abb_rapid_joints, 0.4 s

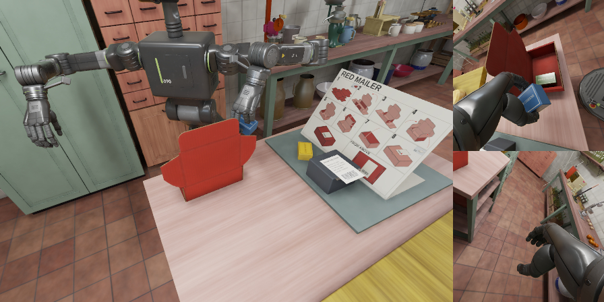R joints 71 79 -58 114 86 -63 5, 450 -324 972, 0 0 -100, 87 49 0, 57, tips 15 10 125, 21 83 126, 4 83 125, -12 84 121, -27 85 109. L joints 73 99 -51 135 101 -75 14, 295 333 1011, -18 5 -98, -89 42 19, 48, tips 15 -13 124, 24 -76 126, 7 -76 125, -10 -42 56, -22 -42 51. Torso joints 259. Base. Camera 959 451 1430, -75 -21 -62, -24 97 -4
T_ROB_R: MoveAbsJ [71.0,78.5,-58.5,114.2,86.4,-63.1,5.5], vmax, fine, tool0;
T_ROB_R: g_MoveTo 57.3;
T_ROB_R: Set_thumb [15.3,10.3,124.7];
T_ROB_R: Set_index [21.4,82.5,125.8];
T_ROB_R: Set_middle [3.7,82.8,125.3];
T_ROB_R: Set_ring [-12.0,83.8,121.4];
T_ROB_R: Set_little [-27.4,85.1,109.0];
T_ROB_L: MoveAbsJ [72.5,99.1,-50.7,134.7,101.2,-74.5,13.6], vmax, fine, tool0;
T_ROB_L: g_MoveTo 47.9;
T_ROB_L: Set_thumb [14.9,-13.1,124.5];
T_ROB_L: Set_index [24.0,-76.1,125.7];
T_ROB_L: Set_middle [6.7,-75.8,125.4];
T_ROB_L: Set_ring [-9.7,-42.5,56.0];
T_ROB_L: Set_little [-21.9,-41.8,50.5];
Set_torso [259.0];
Set_base [0.0,0.0,0.0];

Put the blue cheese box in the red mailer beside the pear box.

T_ROB_R: MoveAbsJ [71.0,78.5,-58.5,114.1,86.4,-63.0,5.4], vmax, fine, tool0;
T_ROB_R: g_MoveTo 57.2;
T_ROB_R: Set_thumb [15.4,10.3,124.7];
T_ROB_R: Set_index [21.4,82.7,125.8];
T_ROB_R: Set_middle [3.7,82.7,125.1];
T_ROB_R: Set_little [-28.0,84.2,109.6];
T_ROB_L: MoveAbsJ [68.0,76.6,-52.5,138.9,79.2,-76.7,18.5], vmax, fine, tool0;
T_ROB_L: g_MoveTo 33.1;
T_ROB_L: Set_thumb [16.9,-25.1,123.5];
T_ROB_L: Set_index [23.5,-71.1,125.1];
T_ROB_L: Set_middle [6.5,-69.3,123.9];
T_ROB_L: Set_ring [-10.7,-43.5,56.0];
T_ROB_L: Set_little [-21.4,-41.4,51.3];
Set_base [0.0,0.1,0.0];
